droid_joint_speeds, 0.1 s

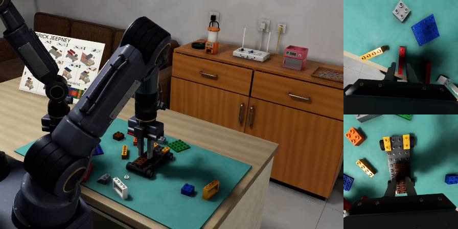R joints 0 38 10 105 -37 48 33, 455 -159 69, 0 0 -100, 5 -100 0, 25. L joints -40 34 -18 129 -17 28 62, 319 86 60, 0 0 -100, 36 -93 0, 28. Torso joints 521. Base. Camera -393 -779 719, 77 47 -43, 54 -84 5

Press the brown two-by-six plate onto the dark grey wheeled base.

[0.00, 0.11, -0.04, -0.04, -0.04, -0.08, 0.02, 1.00, 0.00, 0.00, 0.00, 0.00, 0.00, 0.00, 0.00, 0.75, 0.000, 0.000, 0.000, 0.00]
